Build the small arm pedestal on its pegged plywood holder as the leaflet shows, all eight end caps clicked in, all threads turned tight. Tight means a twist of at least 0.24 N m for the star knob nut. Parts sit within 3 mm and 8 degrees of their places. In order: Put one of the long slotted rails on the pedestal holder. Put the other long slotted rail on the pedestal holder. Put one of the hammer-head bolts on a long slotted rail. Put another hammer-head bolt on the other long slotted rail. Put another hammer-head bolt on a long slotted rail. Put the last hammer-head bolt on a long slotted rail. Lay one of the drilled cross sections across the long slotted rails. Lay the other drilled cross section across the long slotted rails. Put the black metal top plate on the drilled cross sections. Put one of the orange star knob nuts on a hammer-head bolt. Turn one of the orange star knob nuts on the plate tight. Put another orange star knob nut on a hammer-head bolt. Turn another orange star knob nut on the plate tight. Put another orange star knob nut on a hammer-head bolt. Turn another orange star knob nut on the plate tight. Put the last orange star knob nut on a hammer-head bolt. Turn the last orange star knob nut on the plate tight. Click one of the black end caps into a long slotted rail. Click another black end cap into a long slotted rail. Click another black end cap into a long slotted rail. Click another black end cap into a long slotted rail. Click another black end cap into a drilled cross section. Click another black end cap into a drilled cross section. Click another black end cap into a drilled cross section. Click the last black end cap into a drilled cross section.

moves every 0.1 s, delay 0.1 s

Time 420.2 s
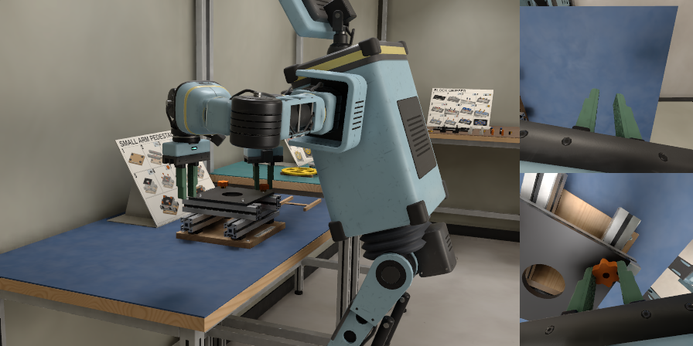C510 R505597737501600499595499530030e532535810 L459578624500600500438500421022e499528558

hold
R500501500500499500500
hold
R500500500500496500500
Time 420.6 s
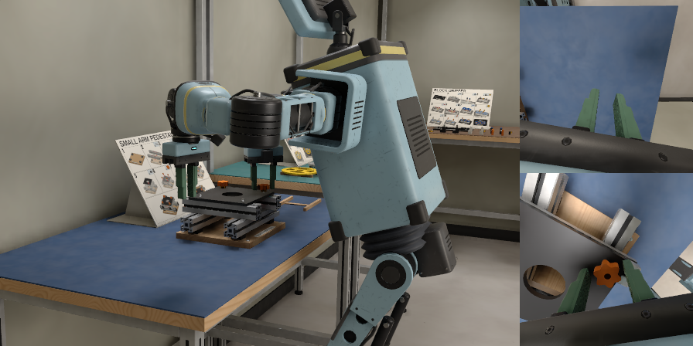C510 R505597737501600499595500530046e532535810 L459579624500600500438500421022e499528558

R500500500500476500500
R500500500500454500500
R500500500500444500500e499492500
R500499500500443500500
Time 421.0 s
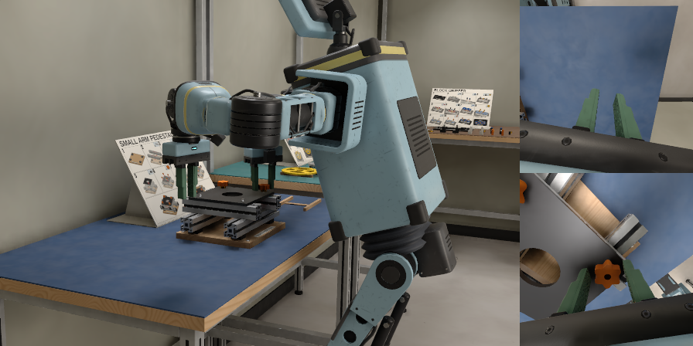C510 R505597737500600499571500570046e532533809 L459579624500600500438500421022e499528558

R500500500500443500500
R500500500500443500500e499493500
R500500500500443500500
R500500500500442500500
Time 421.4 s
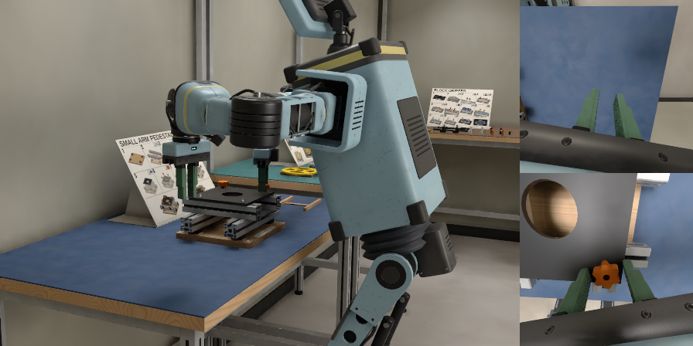C510 R505597737500600500492500600046e531531809 L459579624500600500438500421022e499528558

R500500500500443499500e500494500
R500500500500443499500
R500500500499443500500
R501500500499443500500e500494500
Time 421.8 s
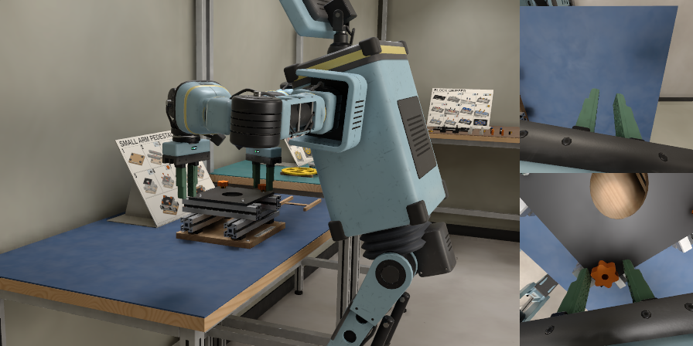C510 R505597737500600499413501549046e532529809 L459579624500600500438500421022e499527558

R500499500500442500500
R500500500500443500500
R500500500500443500500
R500500500500443500500e499494499
